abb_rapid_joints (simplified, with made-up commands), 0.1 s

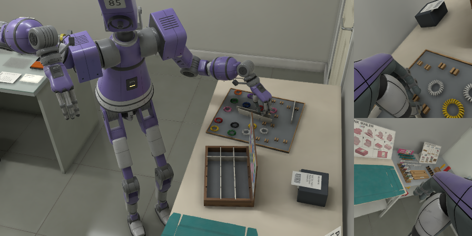R joints 17 126 28 101 116 -71 27, 430 -321 572, 0 0 -100, 100 0 0, 96, tips 15 -12 123, 21 106 124, 4 106 125, -13 107 122. L joints -6 24 51 106 48 -65 -18, 282 547 86, 7 2 -100, -94 -32 -7, 12, tips 15 -33 124, 24 -60 125, 6 -61 125, -10 -40 66. Torso joints 490. Base. Camera 1574 -434 1397, -71 30 -64, 43 90 -6
T_ROB_R: MoveAbsJ [17.2,126.1,28.0,100.7,116.0,-71.0,26.5], v10, fine, tool0;
T_ROB_R: g_MoveTo 96.0;
T_ROB_R: Set_thumb [14.9,-12.0,123.1];
T_ROB_R: Set_index [21.1,105.6,124.2];
T_ROB_R: Set_middle [3.9,106.3,125.3];
T_ROB_R: Set_ring [-12.5,106.7,121.6];
T_ROB_L: MoveAbsJ [-6.4,24.3,51.0,105.6,47.8,-65.3,-18.4], v10, fine, tool0;
T_ROB_L: g_MoveTo 12.4;
T_ROB_L: Set_thumb [15.2,-33.3,123.8];
T_ROB_L: Set_index [24.3,-60.5,124.9];
T_ROB_L: Set_middle [6.0,-60.8,125.4];
T_ROB_L: Set_ring [-9.8,-40.4,66.1];
Set_torso [490.0];
Set_base [0.0,0.0,0.0];

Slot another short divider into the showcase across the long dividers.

T_ROB_R: MoveAbsJ [17.1,126.2,28.0,100.8,115.9,-70.9,26.5], v10, fine, tool0;
T_ROB_L: MoveAbsJ [-3.2,27.3,53.3,98.2,44.1,-64.1,-15.1], v300, fine, tool0;
T_ROB_L: g_MoveTo 12.6;
T_ROB_L: Set_thumb [15.2,-33.4,123.8];
T_ROB_L: Set_index [24.8,-61.2,124.9];
T_ROB_L: Set_ring [-9.8,-40.5,65.6];
